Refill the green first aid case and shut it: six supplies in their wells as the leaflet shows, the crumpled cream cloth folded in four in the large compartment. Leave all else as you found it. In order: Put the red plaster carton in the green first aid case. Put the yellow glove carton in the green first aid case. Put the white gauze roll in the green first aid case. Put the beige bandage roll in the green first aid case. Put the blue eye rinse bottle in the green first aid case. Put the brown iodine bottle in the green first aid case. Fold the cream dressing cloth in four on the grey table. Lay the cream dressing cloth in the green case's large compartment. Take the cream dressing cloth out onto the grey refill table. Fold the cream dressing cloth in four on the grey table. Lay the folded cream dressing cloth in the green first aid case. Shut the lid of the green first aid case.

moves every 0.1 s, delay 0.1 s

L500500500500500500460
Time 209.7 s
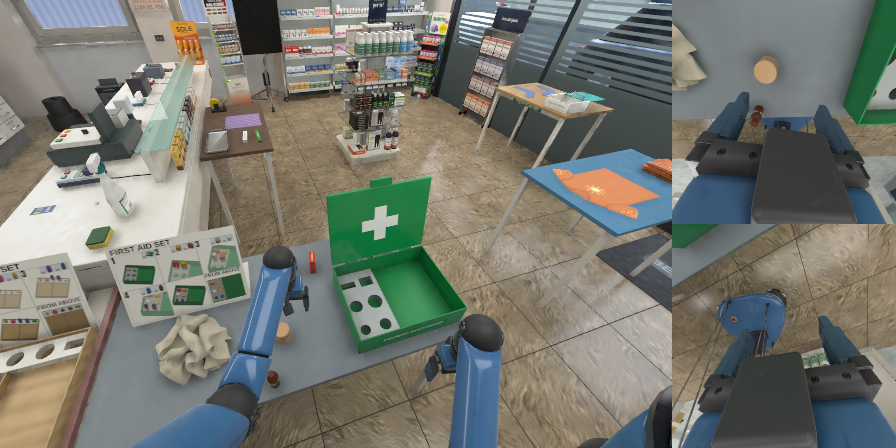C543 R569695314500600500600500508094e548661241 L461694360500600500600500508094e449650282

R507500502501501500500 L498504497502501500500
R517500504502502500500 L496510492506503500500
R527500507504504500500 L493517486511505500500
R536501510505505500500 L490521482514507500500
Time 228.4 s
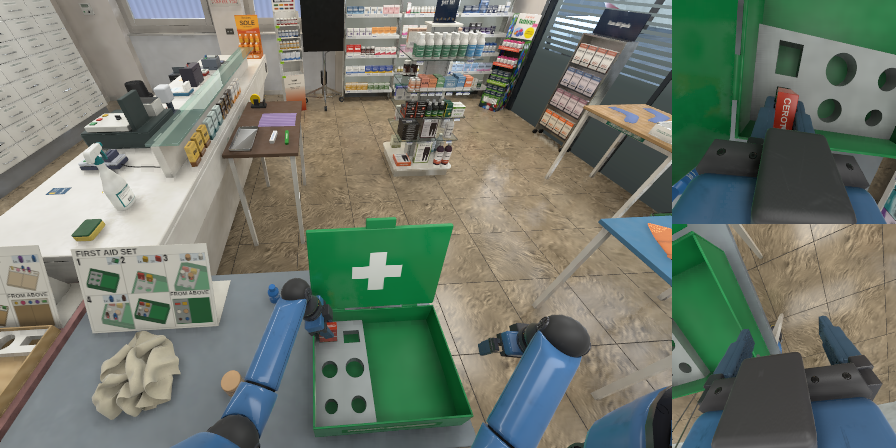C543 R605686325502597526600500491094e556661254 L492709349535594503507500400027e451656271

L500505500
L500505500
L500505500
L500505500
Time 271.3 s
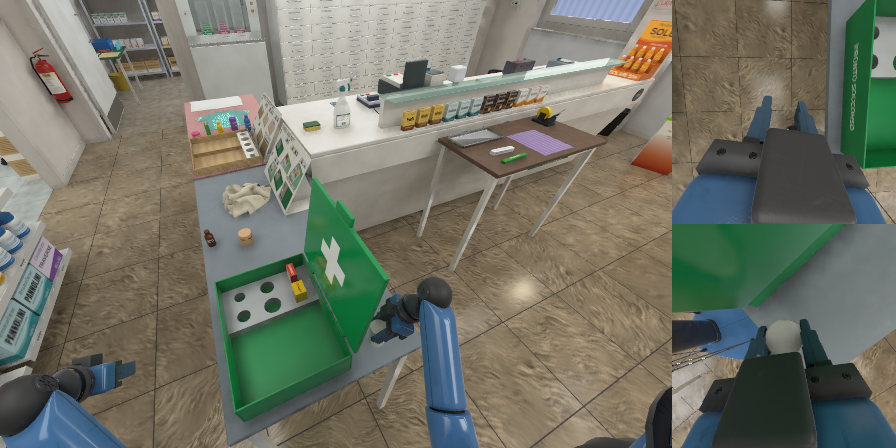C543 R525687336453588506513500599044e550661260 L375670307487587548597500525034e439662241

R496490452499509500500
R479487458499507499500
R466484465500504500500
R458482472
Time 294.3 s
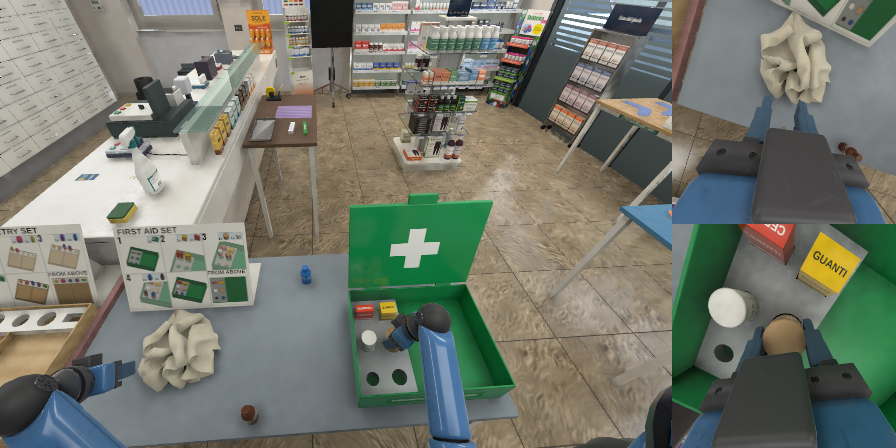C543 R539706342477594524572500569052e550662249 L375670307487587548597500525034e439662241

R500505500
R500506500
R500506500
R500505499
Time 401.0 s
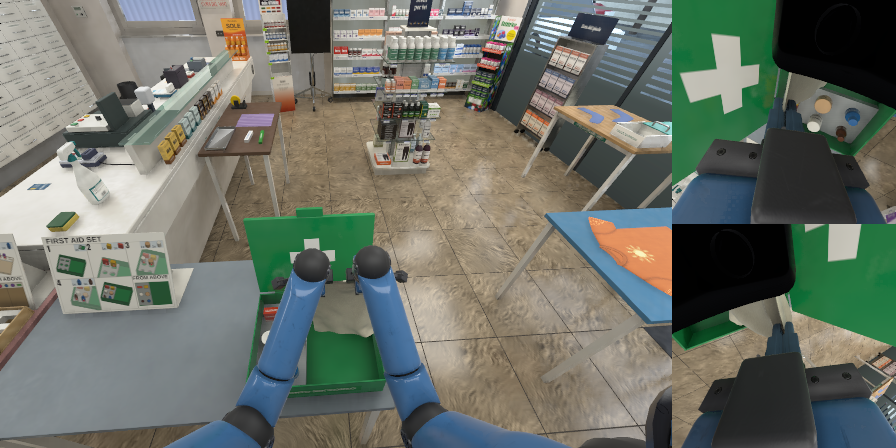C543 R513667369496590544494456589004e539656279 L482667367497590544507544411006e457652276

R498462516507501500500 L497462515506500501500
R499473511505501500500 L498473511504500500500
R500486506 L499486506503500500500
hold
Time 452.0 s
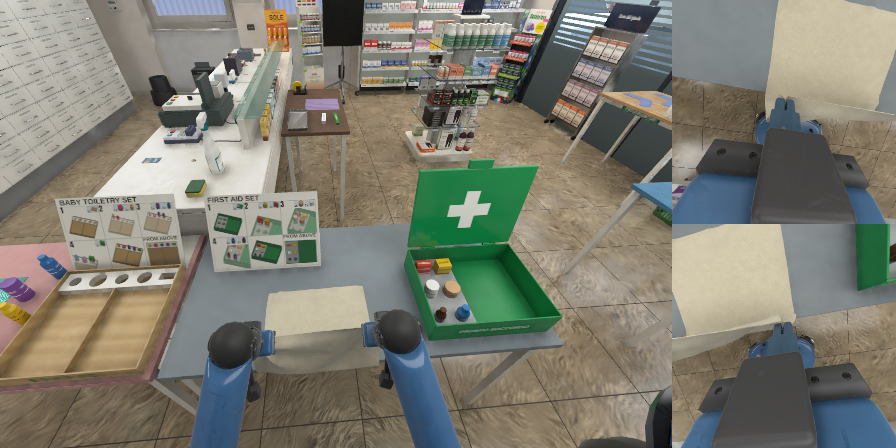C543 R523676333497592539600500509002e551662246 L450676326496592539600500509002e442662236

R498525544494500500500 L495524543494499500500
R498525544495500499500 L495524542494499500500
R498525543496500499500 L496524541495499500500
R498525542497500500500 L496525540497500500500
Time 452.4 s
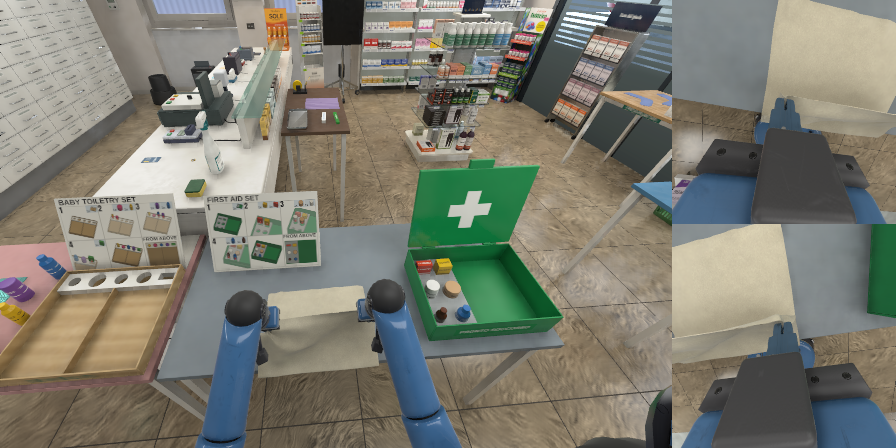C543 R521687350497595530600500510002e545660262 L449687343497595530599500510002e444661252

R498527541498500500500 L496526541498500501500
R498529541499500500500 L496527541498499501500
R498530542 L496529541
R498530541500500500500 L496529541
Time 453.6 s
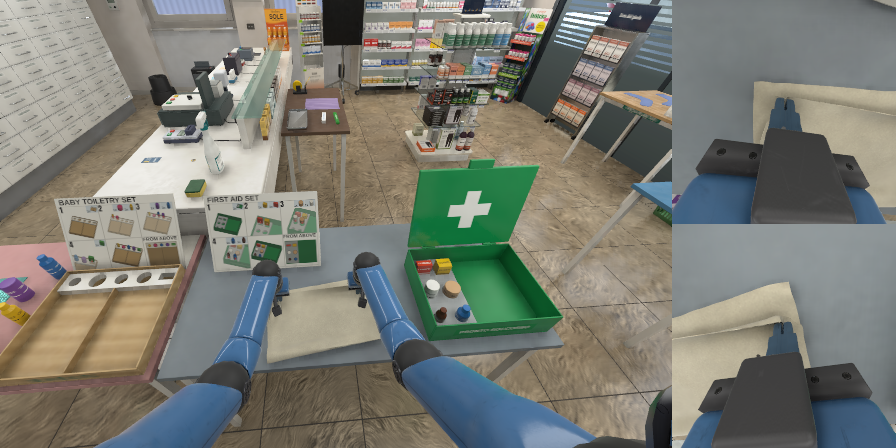C543 R517718392497597525599500511002e537643302 L445718384497597525599500511002e444645291

hold
hold
R506502500500501500518 L495500500500500501518
R510502500500501500538 L491500500499500501538
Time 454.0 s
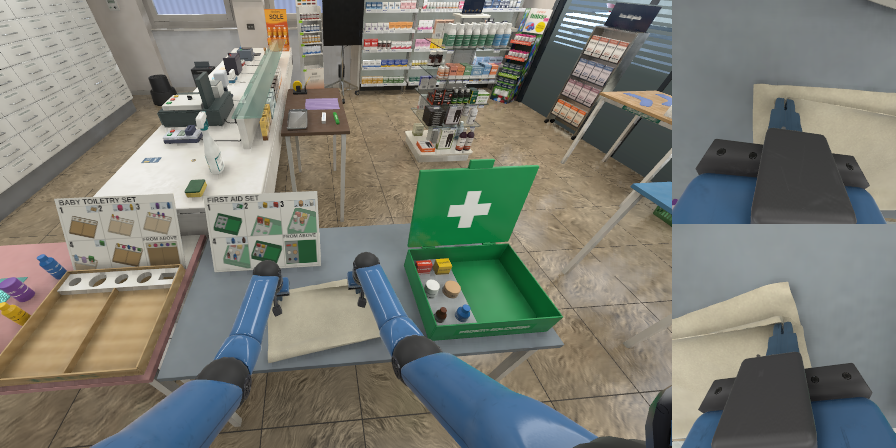C543 R517719393497597526599500511002e537642302 L445719385497597526599500511002e444645292

R512502500 L489500499
R513500501500501499540 L487498498500500501540
R512489501500501499540 L489487498500500501540
R503475498500500500540 L498474500500500501540
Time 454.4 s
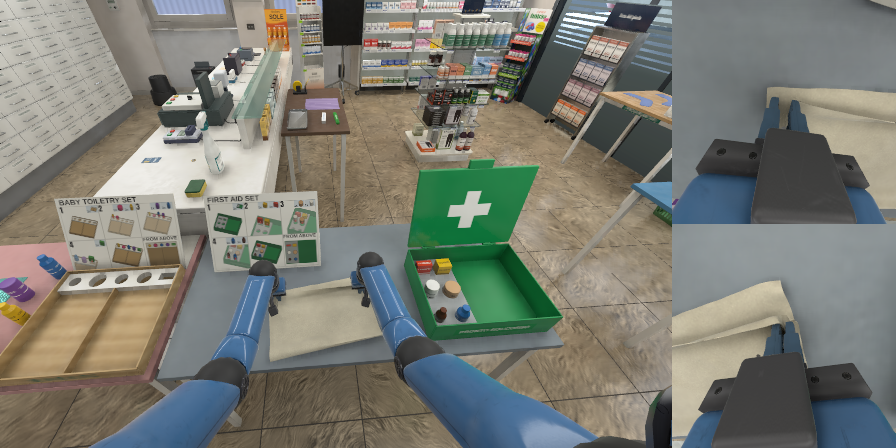C543 R521719393497597526599500511014e539643302 L441719385497597525599500511023e443645291

R498465492501500500540 L502463500499500501532
R495463484503500500528 L504460500
R492475472506500500500 L507471500499500500500
R488491460508500501500 L510486500498500500500
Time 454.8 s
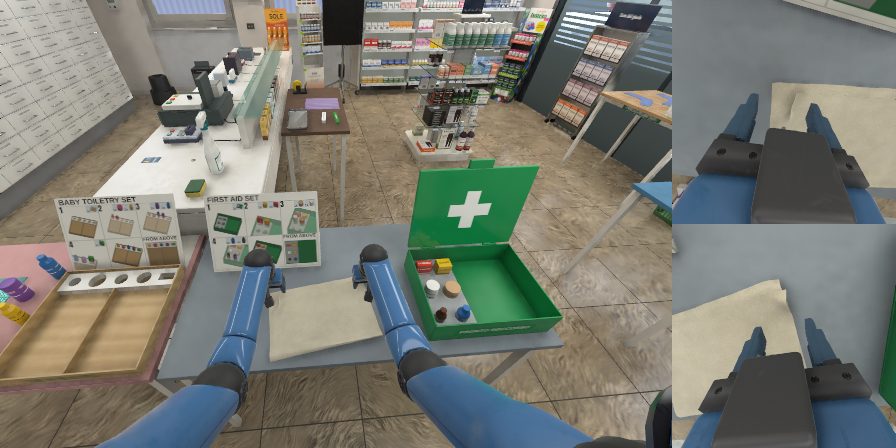C543 R521705390497596528599500511065e540648295 L441705384496597525599501511070e443646290

R487502454509500501500 L511496501497500500500
R487505454510500501500 L511500501497500499500
R486507454510500501500 L512502500497500499500
R484507454510500501500 L514502501498500500500
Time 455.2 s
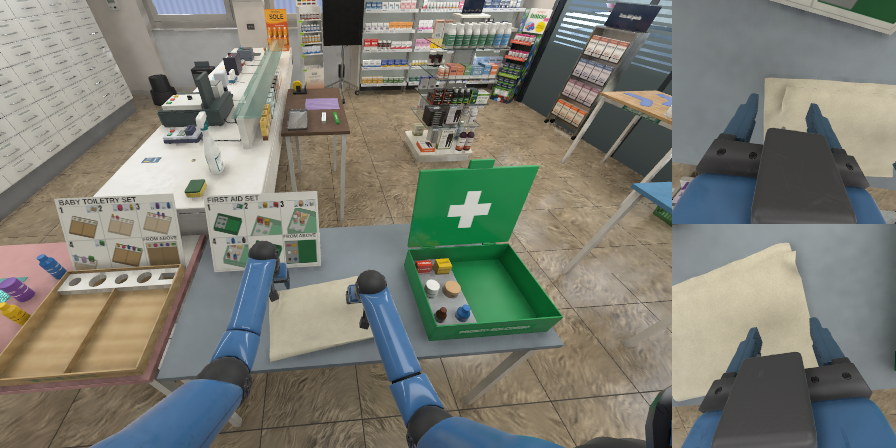C543 R516703372496591541599500510070e542658272 L446702385497598521599501511070e445644292

R480506456509500501500 L518503501498500500500
R476506459508500501500 L523503502498500500500
R468505466507500501500 L532504503498500500500
R461504475505500501500 L540506504
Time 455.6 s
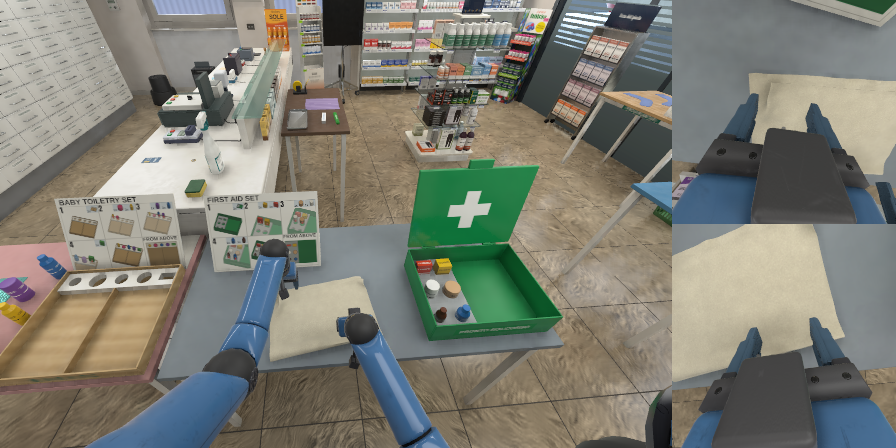C543 R507706353495585553599499510070e548662251 L454703386497598518599501511070e448642296

R458502486 L544507505
R459501493 L543507505
R466500497 L534505504
R476500498 L524503502
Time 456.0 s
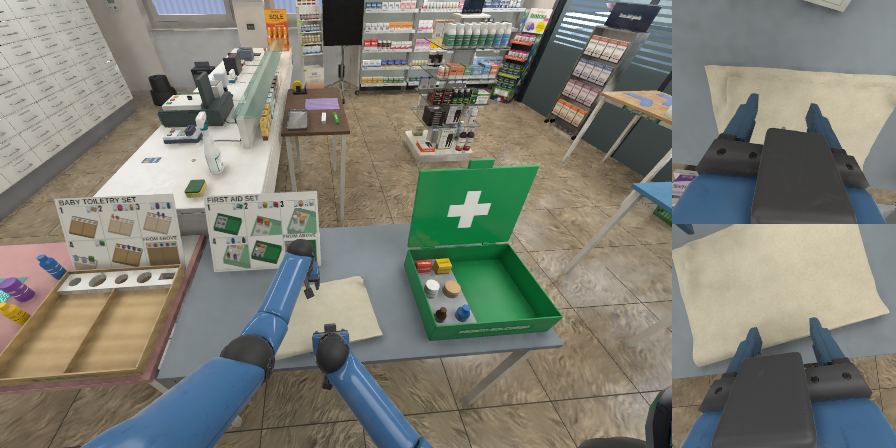C543 R490707345495582557600500510070e546662252 L472706387497599517599501511070e456636301

R488500499 L512501501
hold
L500499500
hold
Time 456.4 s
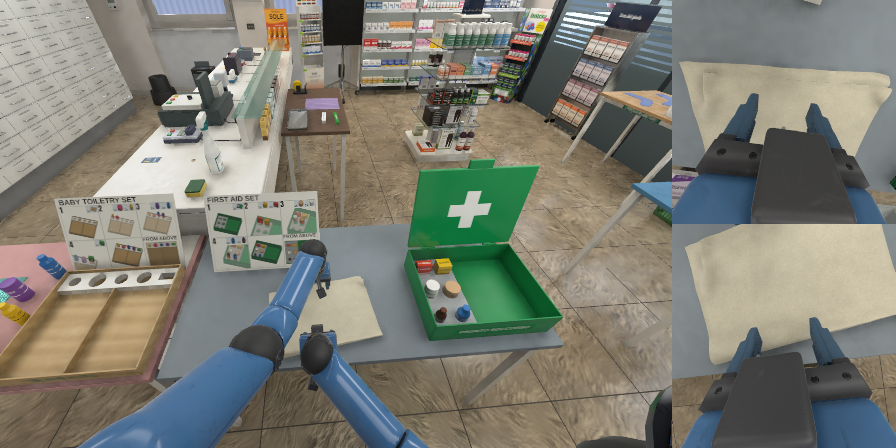C543 R483707345495582557600500510070e543661255 L479707388497599517599501511070e460633303

hold
hold
R504503501499498500500 L501503501503498500500
R508507503498496500500 L502507502506496500500
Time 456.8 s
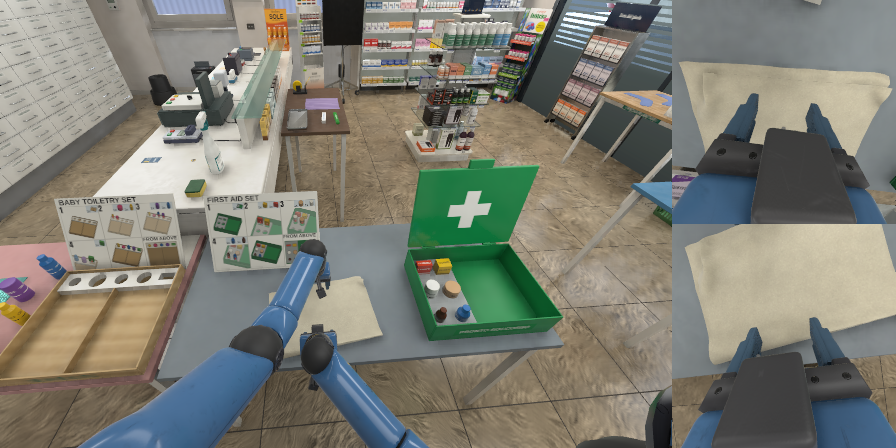C543 R484707345494582557599500511070e543661255 L479707388497598517599501511070e460633302

R512511504496494500500 L504511504509495501500
R514514505495494499500 L505514505511494502500
R512517505496495499500 L504518504511495502500
R507519504497496500500 L502521502510497502500
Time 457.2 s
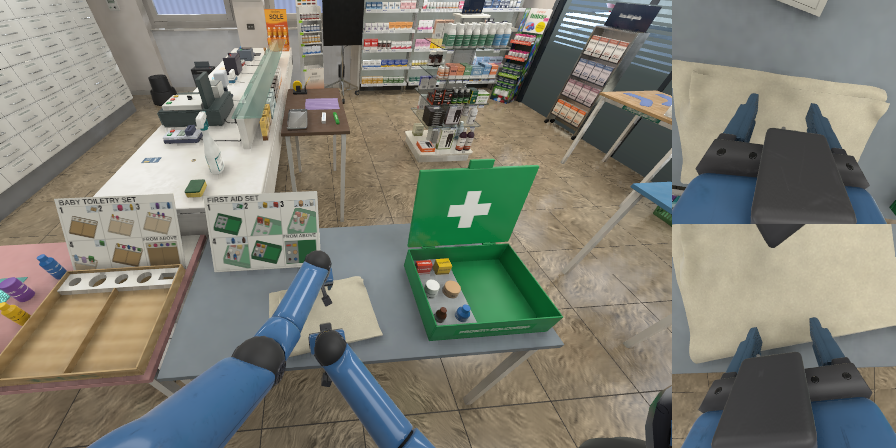C543 R489713347491586551598500519070e544661254 L480712390493595530598501519070e461637299

R503519501 L501519501508498502500
R501515500 L501515500506499501500
R500508500 L500508500
R501506499499500499490 L499506498501500500490
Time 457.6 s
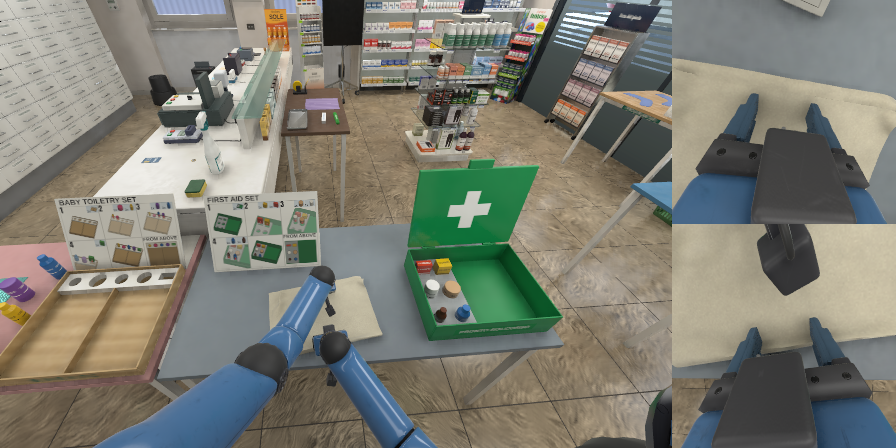C543 R490719348489586550598500521070e544661256 L481719391491591541598500522069e462639297

R501507499499500500490 L499506499500500501490
R501507499499500500490 L499506499499500501490
R501507499499500499490
R501507499498500500490 L498506499498500500490
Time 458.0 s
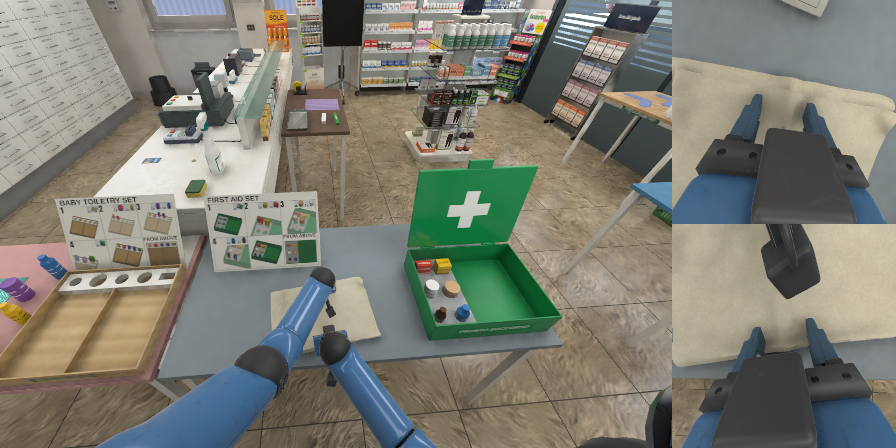C543 R490719348489586550598500521054e544661256 L481719392490590542598500522060e462639296

R501507499498500500490 L498506499498500500490
R501507499499500499490 L498506499499500501490
R501507500499500499490 L498506499499500501490
R501507500498500500490 L498506499499500500490
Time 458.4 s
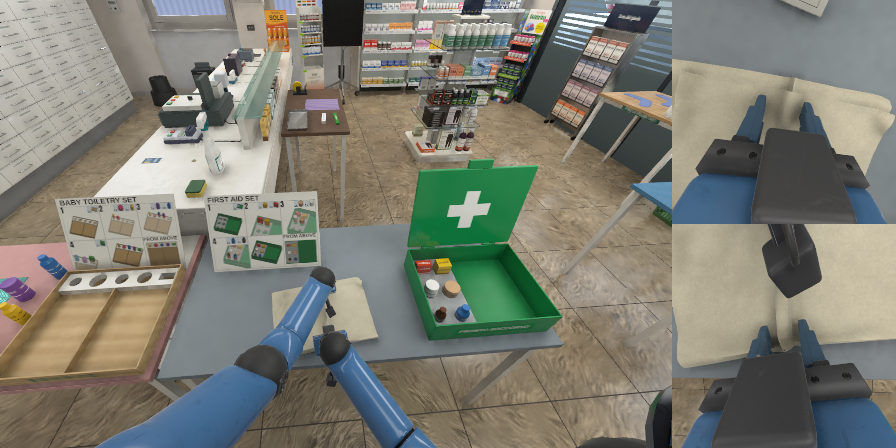C542 R490719348489586550598500522035e544661256 L481719392490590542598500522050e462639297

R501507500498500500490
R501507499499500499490 L498506499498500500490
R502507499499500499490 L498506499498500500490
R502507499499500500490 L498506499499500501490
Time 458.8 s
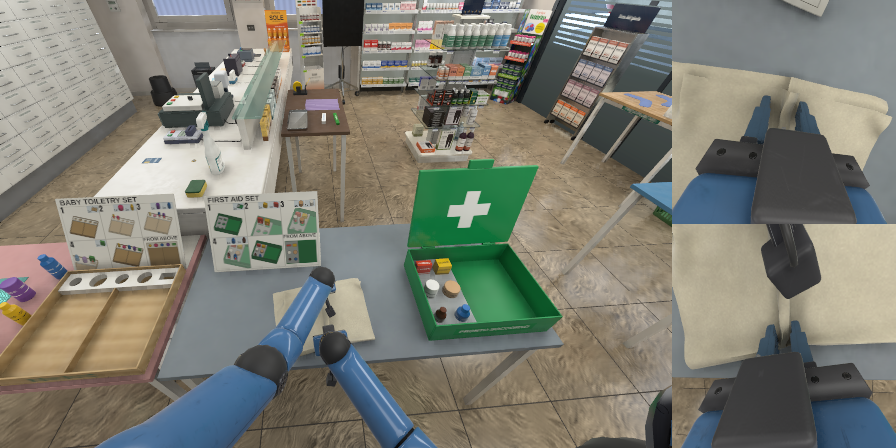C542 R490719348489586550598500522016e544661256 L481719392491591541598500522031e462639297

R502507500499501500492 L498506499499500501490
R501507500499501499494 L499506499499500500490
L498506499499500500490
L498506499499500500491
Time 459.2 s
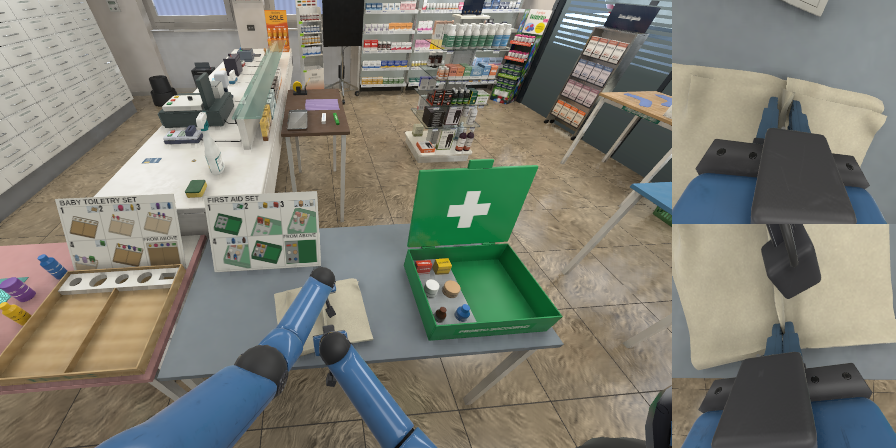C542 R490719349489586550598500521005e544661256 L481719392491590542598500522013e462639297

L498506499499500500494
L498506499498500500495
R502507500499500499490
hold
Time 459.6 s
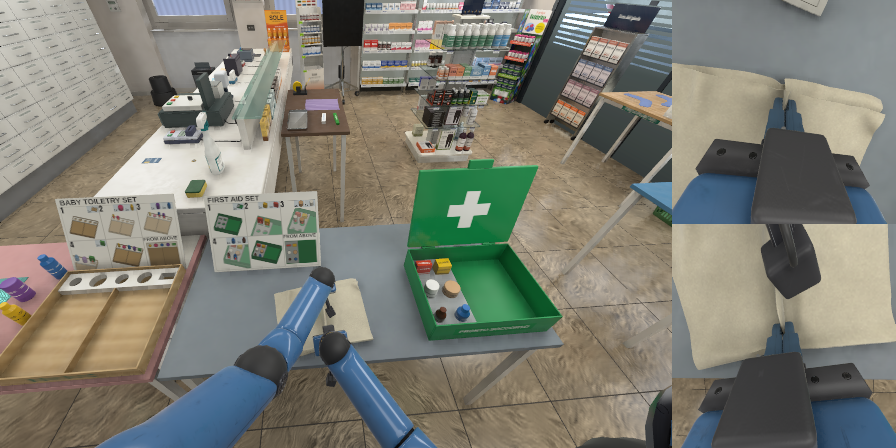C542 R490719349489586550598500521004e544661256 L481719392491591541598500521006e462639296

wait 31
R502505499 L498504500
R502499499e500492500 L498498500e500492501
R502490500e500484500 L498490500e500483501
R500480500499500500500e500479500 L499479500e500479500
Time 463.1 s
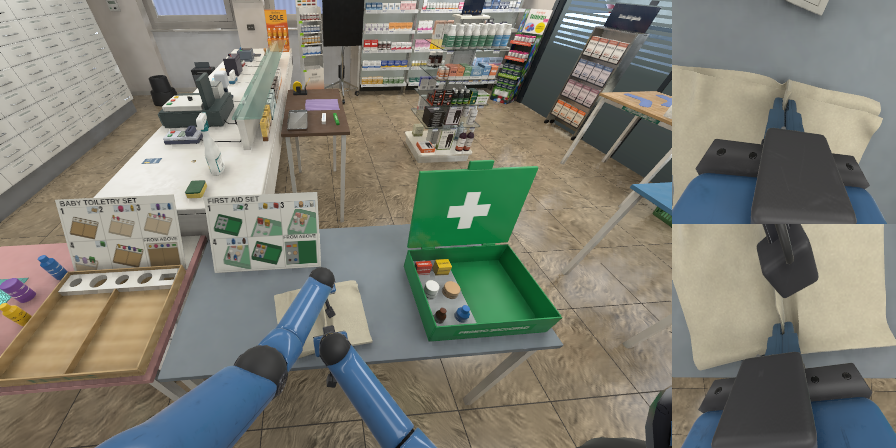C543 R490720347490586549598500521004e544662255 L481720390491591540598500521006e462640295

R500473499e500479500 L499472499e499481497
R500475498e500479500 L500475499e500481498
R500480499e500480500 L500480499e500480500
R500481500e500480500 L500481500e500480500
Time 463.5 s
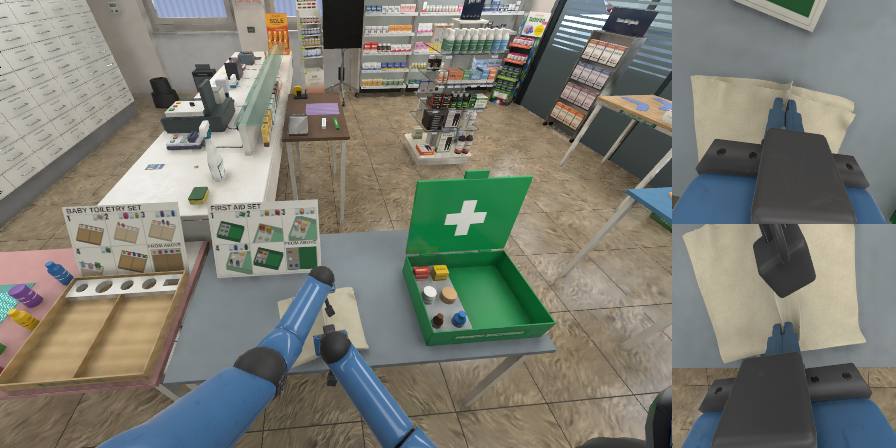C543 R490718348490587549598500521004e544662256 L481719391491591540598500521006e462641295

R500480501e500480500 L500481501e500480500
R500482500e500480500 L500482501e501480500
R500482500e500480500 L500481500e500480500
R500484499e500480500 L500483499e501479501
